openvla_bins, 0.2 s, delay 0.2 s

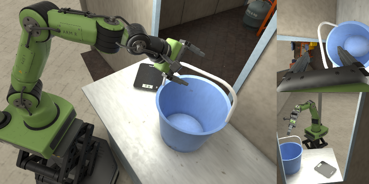R 171 -78 633, 80 27 54, -44 87 21, 94. Camera 1608, 0 -64 -77

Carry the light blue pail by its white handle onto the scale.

128 128 128 127 129 128 255
